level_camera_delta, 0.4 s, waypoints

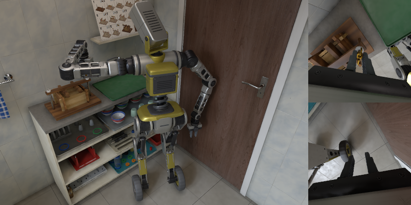R 321 1278 1450, 0 100 0, 96 0 27, 30. L -473 716 1459, 0 100 0, 99 0 -16, 16. Base. Camera 1743, 0 55 84, 100 0 0

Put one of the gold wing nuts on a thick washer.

L500506500500500500484
